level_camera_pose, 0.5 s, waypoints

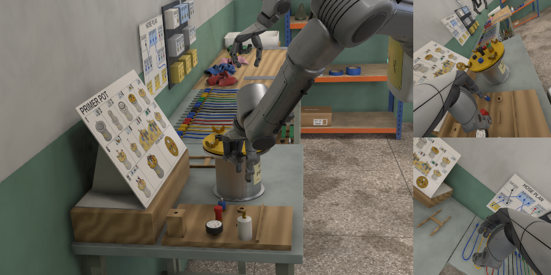R 122 384 1841, -1 100 0, -99 -1 16, 44, tips 14 20 134, 26 81 135, 7 81 136, -11 44 71. L 61 523 1201, 0 100 1, 37 1 -93, 28, tips 14 -20 134, 17 -81 136, 7 -47 80, -11 -44 71. Base. Camera 687, -2 34 94, 100 6 0
R531596710499600500401499516044t500500500i500500500m500500500r500500500 L515631550500600501537501407028t500500500i500500500m500500500r500500500 B500500500

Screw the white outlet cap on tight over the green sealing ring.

R530596710500600500401500516045 L512646533500600500564500423028t500501500
